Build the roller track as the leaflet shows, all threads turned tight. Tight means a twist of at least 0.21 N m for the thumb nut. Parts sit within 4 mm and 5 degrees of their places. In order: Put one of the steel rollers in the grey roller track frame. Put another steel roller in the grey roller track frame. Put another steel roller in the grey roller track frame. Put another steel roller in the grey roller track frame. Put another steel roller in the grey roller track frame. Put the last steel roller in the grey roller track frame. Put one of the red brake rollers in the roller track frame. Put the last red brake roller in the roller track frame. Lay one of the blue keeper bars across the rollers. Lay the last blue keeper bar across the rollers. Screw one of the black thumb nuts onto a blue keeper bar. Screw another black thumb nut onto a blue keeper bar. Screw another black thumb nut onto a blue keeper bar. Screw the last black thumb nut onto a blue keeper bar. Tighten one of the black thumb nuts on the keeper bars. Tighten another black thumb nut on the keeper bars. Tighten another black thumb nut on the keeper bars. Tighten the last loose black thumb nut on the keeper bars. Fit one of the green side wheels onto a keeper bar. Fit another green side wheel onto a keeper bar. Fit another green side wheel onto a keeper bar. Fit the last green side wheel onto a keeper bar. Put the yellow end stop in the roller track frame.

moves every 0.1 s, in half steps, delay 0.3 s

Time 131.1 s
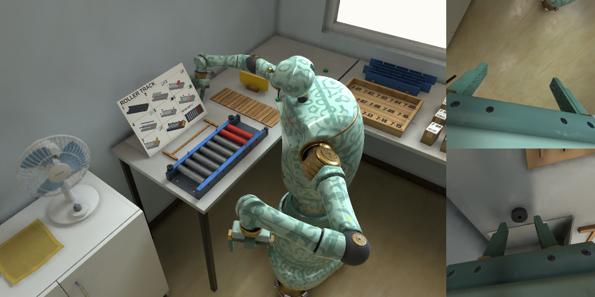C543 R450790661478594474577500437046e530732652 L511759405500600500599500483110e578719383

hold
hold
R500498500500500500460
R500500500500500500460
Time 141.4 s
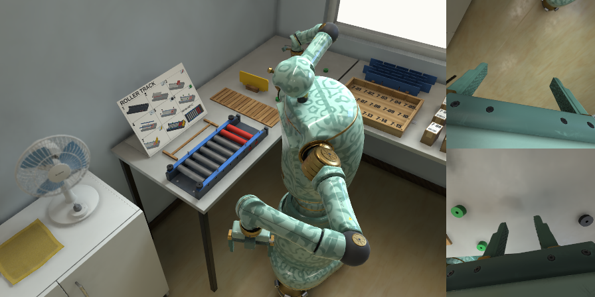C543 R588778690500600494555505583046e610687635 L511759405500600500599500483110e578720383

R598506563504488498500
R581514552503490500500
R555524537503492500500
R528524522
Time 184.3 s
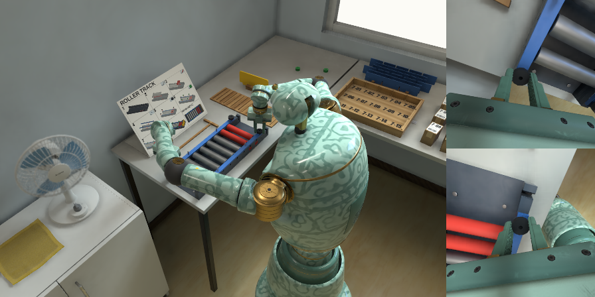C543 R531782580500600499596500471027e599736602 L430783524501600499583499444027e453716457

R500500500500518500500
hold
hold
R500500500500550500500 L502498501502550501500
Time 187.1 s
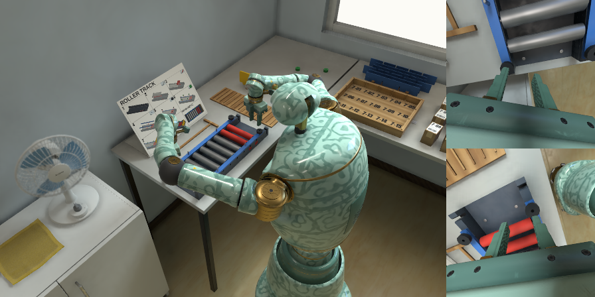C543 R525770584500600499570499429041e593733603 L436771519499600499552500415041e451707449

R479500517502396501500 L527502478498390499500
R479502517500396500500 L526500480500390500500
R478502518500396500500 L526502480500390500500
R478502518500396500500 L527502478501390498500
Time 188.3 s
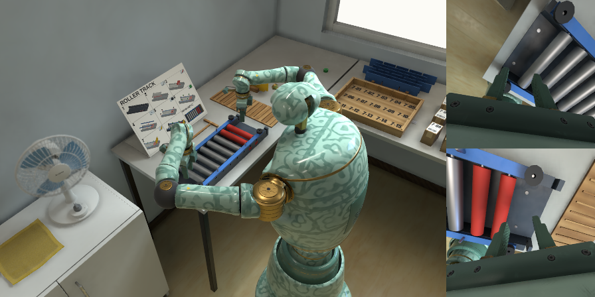C543 R512772595500600499516501599041e583722604 L452773506500600500527500596041e447717434

R478502518500396500500 L526502480498392499500
R478500518500398500500 L526502480498394499500
R479502517500398500500 L525502481500400500500
R479502517500396500500 L521502483501416498500
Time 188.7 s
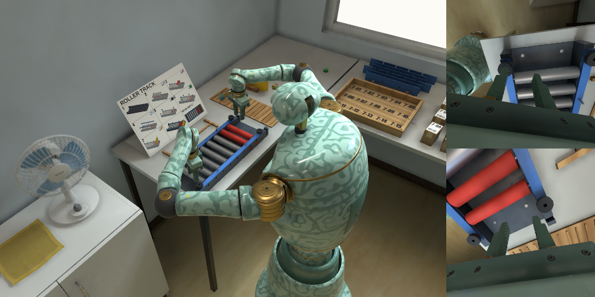C543 R506773600500600500436500576041e579719604 L458773501500600501441500580041e447723430

R479502517500396500500 L515500487501436498500
R479500517500400500500 L509500492500464500500
R481500515500404500500
R485500513500420500500
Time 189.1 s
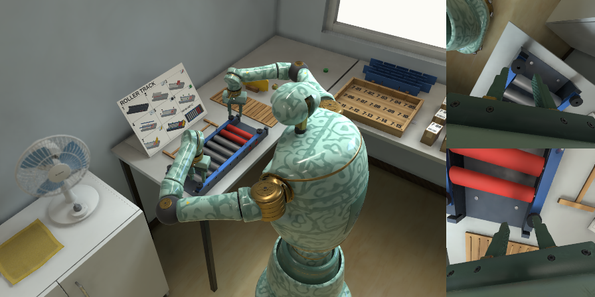C543 R502773604500600500401500511041e575716603 L463774497500600501403500526041e447729427

R490500510500440500500
R494500505500466500500
hold
hold
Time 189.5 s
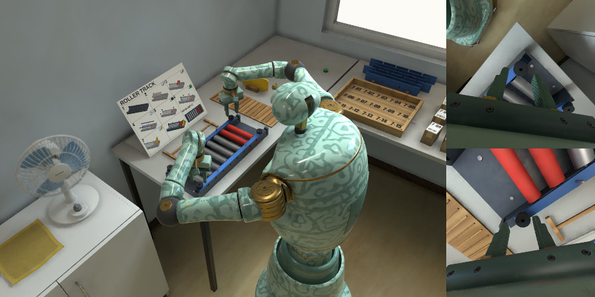C543 R498774607500600500413500450041e570713602 L464774497500600501401500516041e447731427

hold
R501508498500514500500 L501512498500496500500
R498520499500526500500 L501526498500492500500
R498528499500532500500 L501532498500492500500
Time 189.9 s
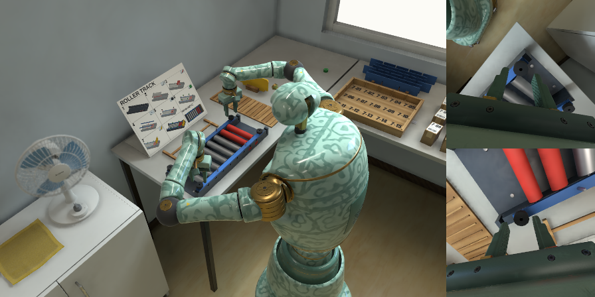C543 R497774607500600500419500442041e569713601 L464774497500600500401500516041e447731427

R500530500500532500500 L500530500500490500500
R501522498502532501500 L500524500500490500500
R501514498502528501500 L501516498500492500500
R501506498500518500500 L501506498
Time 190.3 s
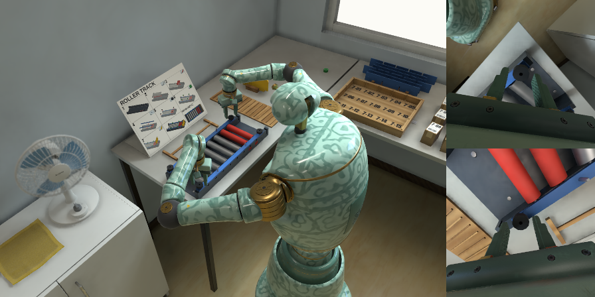C543 R497778607500600500409500458041e568715601 L464779497500600500401500511041e448734426

L501500498500498500500
hold
hold
R500500500500516500460 L500500500500516500460
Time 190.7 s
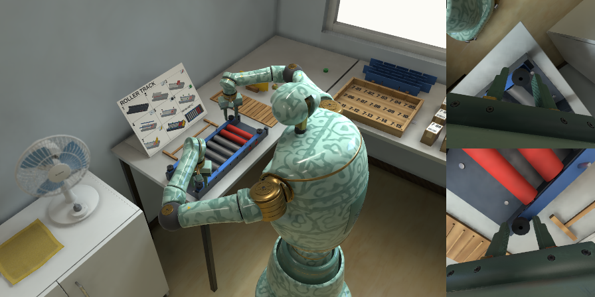C543 R497781607500600500404500474041e568718601 L464782497500600500400500506041e448736426

R500500500502538501500 L500500500500538500500
R501500498502568501500 L501500498500570500500
R501500498500596500500 L501500498500596500500
R501500498500608500500 L501500498499608502500
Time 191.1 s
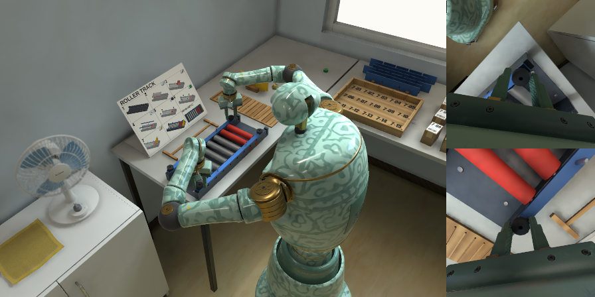C543 R497781607500600500402500482029e568718601 L464782497500600500401500514028e448736426

R501500498502612501500 L501500498500612503500
R501500498502612501500 L500500500502612501500
R501500498502612501500 L500500500500612503500
R501500498500612500500e501522498 L500500500500610503500
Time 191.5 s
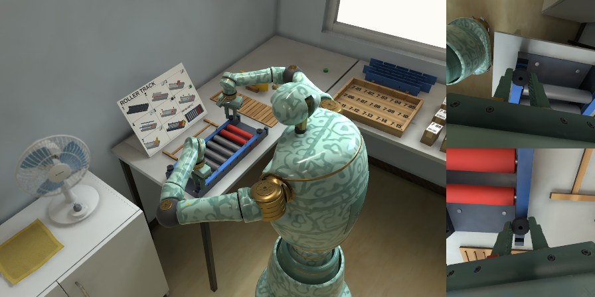C543 R497781607501600500412501548028e568720601 L464782497500600500433500574028e447731426

R501500498502612501500 L500500500500612503500
R501500498502612501500 L500498500502614501500
R501500498502612501500 L502498501502614501500
R501500498503612500500 L502498501500612503500
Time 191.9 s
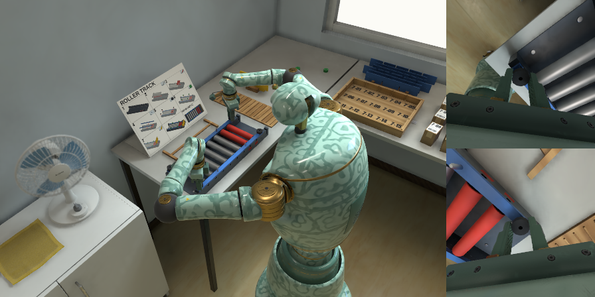C543 R497781607501600499476501597028e569723601 L464782497500600500508500600028e447725426

R500500500501612498500 L502498501500612503500
R500500500501612498500 L502498501500612500500
R500500500503612500500 L502498501500612500500
R502500501503612500500 L502498501499612502500
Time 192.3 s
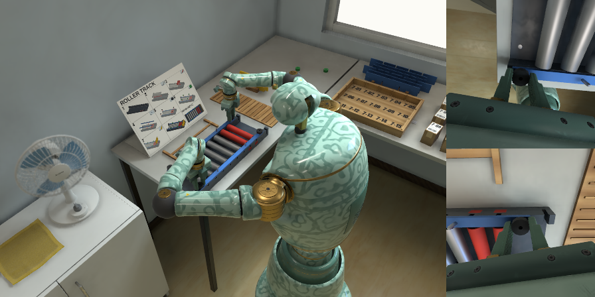C543 R497781607500600499555501584028e569727601 L464783497500600500579500561028e446719426

R502500501503612500500 L502498501500612503500
R503500500501612498500 L502498501502612501500
R503500500501612498500 L502498501500612503500
R503498500501614498500 L502498501500612503500
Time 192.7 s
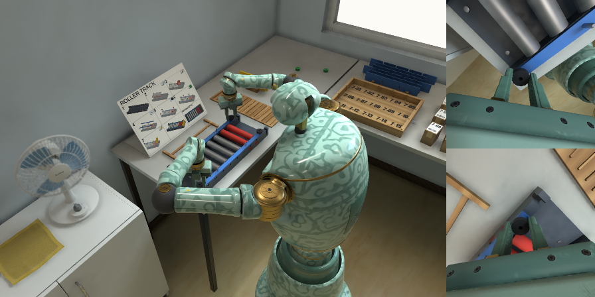C543 R497781607500600499599500517028e569730601 L463783496500600500599500484028e447714427

R503498500501612498500e498506499 L502498501500612503500
R503498500501612498500 L502498501500612503500
R503498500501612498500e499496502 L500498500499612502500
R503498500500612500500 L502498501500612503500
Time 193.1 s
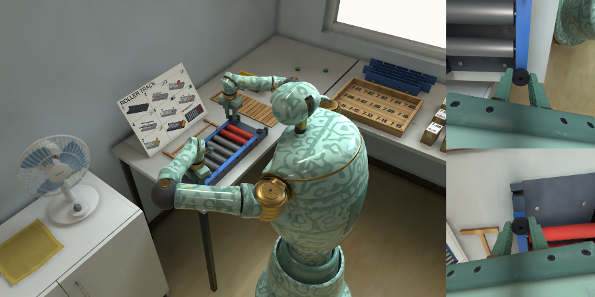C543 R497781607500600499585500447028e569734600 L463783496500600500563500423028e447710428

R503498500500612500500 L502498501502612501500
R503498500500612500500 L502498501502612501500
R503498500500604500500 L502498501500606503500
R503498500500566500500 L502498501502568501500
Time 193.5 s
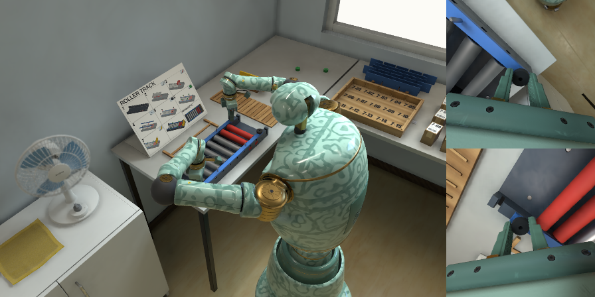C543 R497781607500600500509500400028e569735600 L464783496500600500476500403027e447706429

R503498500500526500500
hold
hold
R503498500500482500513 L502498501500484500514
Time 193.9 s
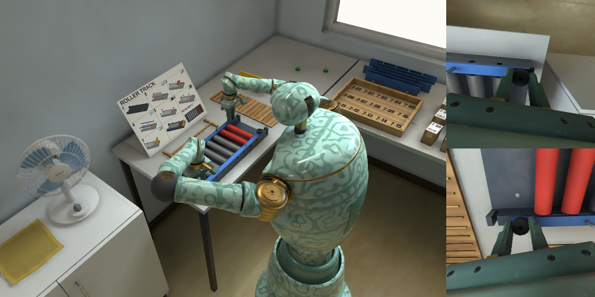C543 R497781607500600499451499413028e568738599 L464783496500600500425500434027e448703429

R503498500500462500500 L502498501500462500500
R503498500500432500500 L502498501502430501500
R501498498500406500500 L500498500503404500500
R500498497500394500500 L501500498501390498500
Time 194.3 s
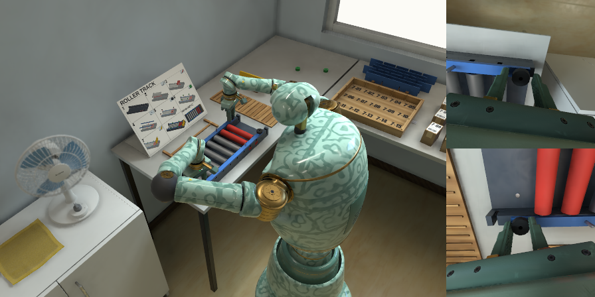C543 R497781607500600499457499410041e568738599 L464783497500600500430500428041e448703430

R501500498500394500500 L500500500501388498500
R502498501500394500500 L501500498501388498500
R500498500500394500500 L501498498500388500500
R501498498500394500500 L501498498500388500500
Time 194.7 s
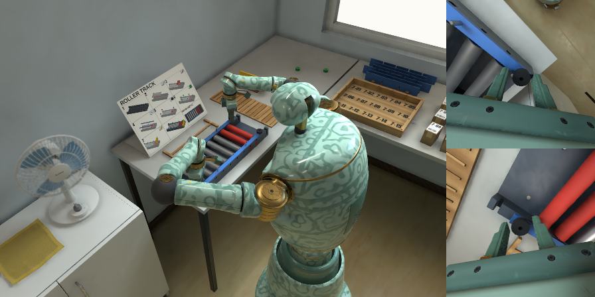C543 R497781607500600499514500401041e569735600 L464782497500600501483500401041e447706429

R501498498498394499500 L500500500501388498500
R500498500498394499500 L501500498501388498500
R500498500499394502500 L501500498500388500500
R501498498499394502500 L501498498500388500500
